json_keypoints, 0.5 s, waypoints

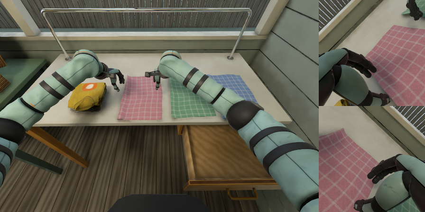R 643 16 930, -2 17 -99, 99 13 0, 43, tips 12 12 105, 18 67 105, 4 67 105. L 615 190 944, -3 -16 -99, -99 17 1, 43, tips 13 -12 104, 18 -67 106, 3 -67 105. Base. Head 0 43. Camera 143 1 1363, 64 0 -77, 0 -100 0
{"right": {"points": [645.7, -3.8, 1048.0, 612.0, 12.3, 929.6, 674.5, 20.5, 929.7], "thumb": [12.2, 11.7, 104.5], "index": [17.8, 67.2, 105.1], "middle": [3.8, 67.5, 105.4]}, "left": {"points": [619.3, 208.2, 1062.7, 584.2, 194.8, 944.4, 646.5, 184.3, 944.0], "thumb": [12.7, -11.6, 104.4], "index": [18.1, -67.3, 105.5], "middle": [3.4, -67.5, 105.4]}, "base": [0.0, 0.0, 0.000], "head": [0.000, 0.751]}

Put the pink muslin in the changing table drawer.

{"right": {"points": [659.1, 2.2, 1005.1, 624.8, 18.9, 887.0, 687.5, 26.5, 886.8], "thumb": [12.3, 11.5, 104.5], "index": [17.8, 66.7, 105.1], "middle": [3.8, 67.6, 105.4]}, "left": {"points": [651.4, 193.6, 1004.8, 616.8, 180.1, 886.3, 679.5, 169.8, 886.3], "thumb": [12.9, -12.1, 104.4], "index": [18.1, -67.5, 105.5], "middle": [3.5, -65.8, 105.3]}, "base": [-0.1, 0.0, 0.000], "head": [-0.003, 0.752]}
